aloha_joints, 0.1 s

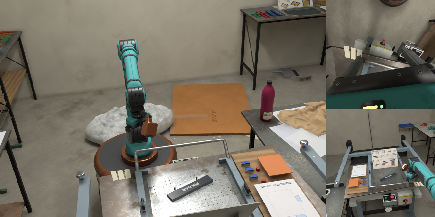R joints 33 -3 101 0 82 -33, 535 -311 131, 0 0 -100, 0 100 0, 110. Base. Camera 1715 -1130 1090, -67 55 -49, 66 75 -6
[0.581, -0.049, 1.756, 0.001, 1.433, -0.581, 1.00, 0.000, 0.000, 0.000]

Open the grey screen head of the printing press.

[0.579, -0.051, 1.758, 0.000, 1.434, -0.579, 1.00, -0.004, 0.010, 0.000]
